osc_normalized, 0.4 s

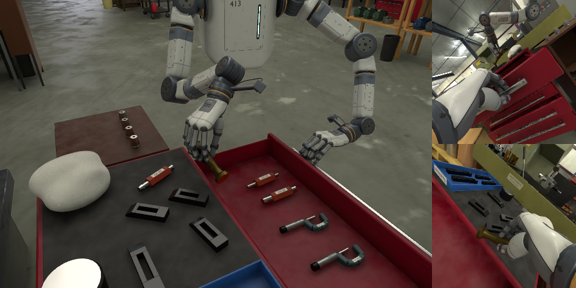R 488 -195 192, 21 -7 -98, 63 -75 19, 17, tips 13 29 124, 20 58 125, 3 64 126, -12 64 121, -27 62 109. L 370 148 44, 19 -65 -74, -18 71 -67, 9, tips 17 -41 123, 24 -65 125, 5 -65 125, -12 -66 121, -27 -60 109. Camera 1109 -291 626, -83 15 -54, 19 98 -2

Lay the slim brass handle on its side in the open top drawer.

[-0.145, 0.424, -0.282, 0.189, -0.069, -0.413, 0.96, 0.000, 0.000, 0.000, 0.000, 0.000, 0.000, 0.000, 0.000, 0.000, 0.000, 0.000, 0.000, 0.000, 0.000, 0.000, 0.000, 0.000, 0.000, 0.000, 0.000, 0.000, 1.00, 0.000, 0.000, 0.000, 0.000, 0.000, 0.000, 0.000, 0.000, 0.000, 0.000, 0.000, 0.000, 0.000, 0.000, 0.000]
